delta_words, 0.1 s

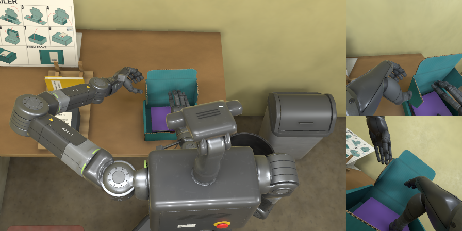R 77 1515 886, -15 61 78, -12 -79 60, 96, tips 19 -20 119, 21 104 125, 4 107 125, -13 109 121, -28 104 102. L -52 1436 938, 70 71 4, 3 3 -100, 42, tips 15 -18 124, 20 -76 125, 3 -74 125, -12 -72 122, -27 -74 110. Base. Camera 2420, 5 87 49, 100 -5 0

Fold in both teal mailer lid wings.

R right 1 up 2 away 2 tipaway 2 cw 1t498505503i500501500m500499500r500498501 L left 9 up 16 away 6 tipaway 1 tipleft 6 open 5t500502500i500499500m500497500r500493500l500495499 B500500500
